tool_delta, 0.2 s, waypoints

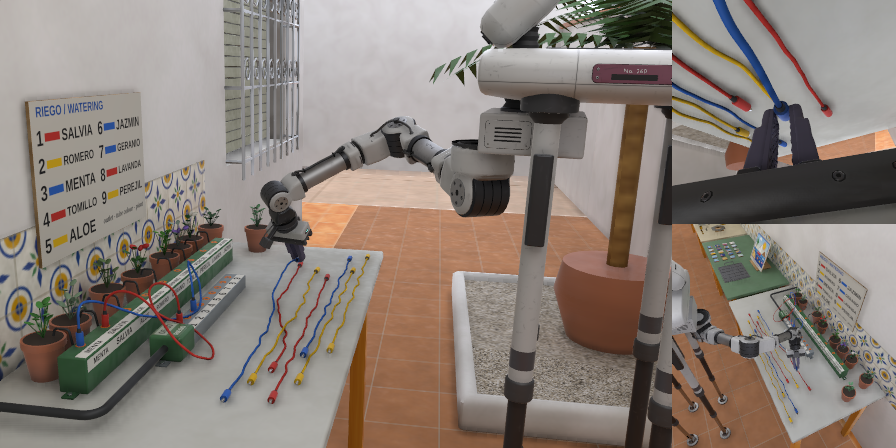R -94 517 1763, 23 84 49, -90 0 43, 13. Base. Camera 592, 1 23 97, 100 -2 0

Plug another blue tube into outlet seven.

R504506474507513512487 B500500500
